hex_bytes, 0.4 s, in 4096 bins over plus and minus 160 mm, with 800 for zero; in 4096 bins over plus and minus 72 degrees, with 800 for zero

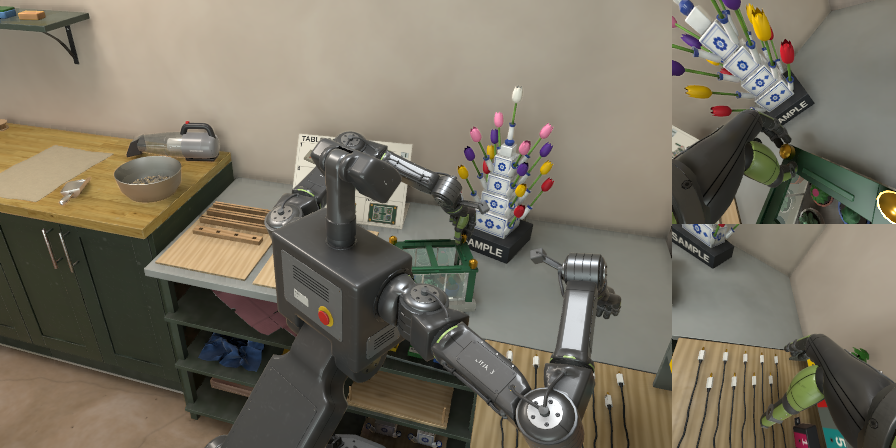R 515 811 899, 0 100 0, 74 0 67, 96, tips 15 -12 123, 21 106 124, 4 106 125, -13 107 122, -28 104 102. L 362 901 1370, 0 100 0, -62 0 -79, 30, tips 15 -24 124, 23 -69 125, 6 -69 125, -10 -41 64, -21 -39 57. Base. Camera 1065, -1 53 85, 100 1 0

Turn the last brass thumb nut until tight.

8008008008008008000008008008008008008008008008008008008008008008007EB800802800800800B098008008008008008008008008008058118217FB80081C800800800
